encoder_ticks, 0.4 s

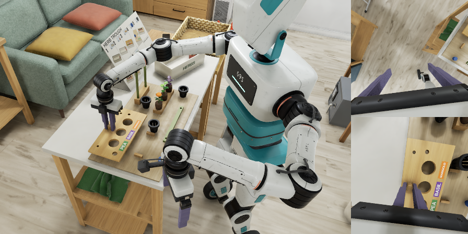R joints 80 23 -88 47 -95 82 -27, 620 -237 871, 1 0 -100, -79 61 -1, 21. L joints 105 52 -90 84 -82 103 -146, 505 327 1088, 0 0 -100, 0 -100 0, 128. Torso joints 395. Base. Camera 673 738 1874, -25 -67 -70, -95 32 4
2964,2307,1041,2586,964,2982,1736,21,3248,2635,1027,3005,1121,3223,382,128,395,0,0,2048

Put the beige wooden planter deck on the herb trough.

3041,2438,1064,2811,992,3084,1846,0,3248,2635,1027,3006,1120,3223,383,128,395,0,0,2048
